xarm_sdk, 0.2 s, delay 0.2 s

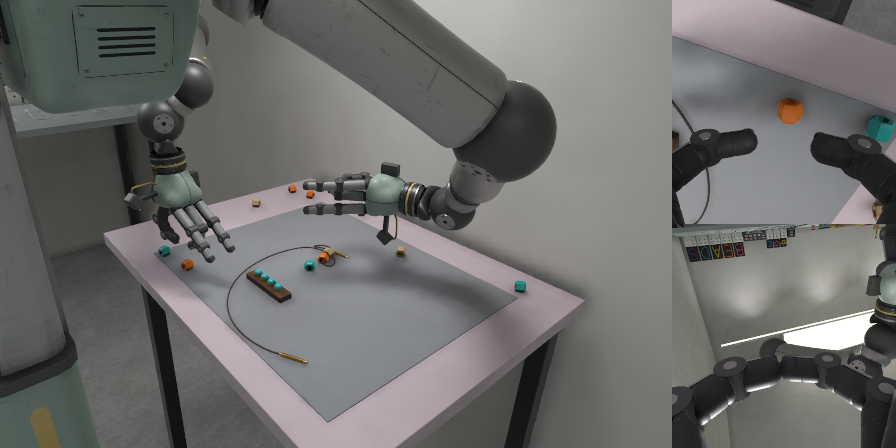R 438 -11 158, -33 94 -1, -94 -33 1, 0, tips 0 -11 128, 23 92 138, 0 4 130, -23 91 138. L 185 122 53, 1 -9 -100, -22 97 -9, 33, tips 0 26 128, 23 -102 129, 0 -24 130, -23 -102 129. Base. Camera -137 -668 487, 60 67 -43, 75 -66 2
right.set_servo_cartesian([437.9, -10.7, 157.8, 142.2, 89.4, -108.6])
right.set_gripper_position(0)
right.move_thumb(0.0, -10.6, 128.2)
right.move_index(23.0, 91.9, 138.0)
right.move_middle(0.0, 4.3, 129.8)
right.move_ring(-23.0, 90.9, 138.3)
left.set_servo_cartesian([185.3, 121.5, 52.9, -175.0, -0.3, -167.2])
left.set_gripper_position(222)
left.move_thumb(0.0, 26.1, 128.4)
left.move_index(23.0, -102.2, 129.2)
left.move_middle(0.0, -24.4, 130.4)
left.move_ring(-23.0, -102.3, 129.1)
base.move(0.0, 0.0, 0.0)

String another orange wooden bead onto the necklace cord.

right.set_servo_cartesian([437.7, -11.0, 157.9, 143.9, 89.5, -107.0])
right.set_gripper_position(1)
right.move_thumb(0.0, -9.6, 127.6)
right.move_index(23.0, 95.2, 135.5)
right.move_middle(0.0, 2.4, 128.6)
right.move_ring(-23.0, 90.0, 138.2)
left.set_servo_cartesian([186.2, 120.7, 10.2, -175.0, -0.4, -167.2])
left.set_gripper_position(158)
left.move_thumb(0.0, 21.1, 128.4)
left.move_index(23.0, -102.0, 129.5)
left.move_middle(0.0, -19.4, 130.3)
left.move_ring(-23.0, -102.0, 129.5)
base.move(0.1, -0.1, 0.0)
